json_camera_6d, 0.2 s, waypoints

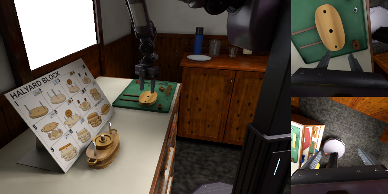R 559 -422 1202, 0 91 42, 98 -8 16, 110. L 8 -39 1047, 1 90 43, 82 24 -52, 52. Base. Camera 1371, 0 -91 -42
{"right": {"position": [0.559, -0.422, 1.202], "rotation": [-0.179, -0.416, 0.892, 0.984, -0.078, 0.161], "gripper": 0.110}, "left": {"position": [0.008, -0.039, 1.047], "rotation": [0.575, -0.353, 0.738, 0.818, 0.240, -0.522], "gripper": 0.052}, "base": [0.000, 0.000, 0.000]}

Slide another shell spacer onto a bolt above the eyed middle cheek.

{"right": {"position": [0.559, -0.422, 1.202], "rotation": [-0.179, -0.416, 0.892, 0.984, -0.078, 0.161], "gripper": 0.110}, "left": {"position": [0.030, -0.054, 1.094], "rotation": [0.650, -0.324, 0.687, 0.760, 0.277, -0.588], "gripper": 0.052}, "base": [0.000, 0.000, 0.000]}
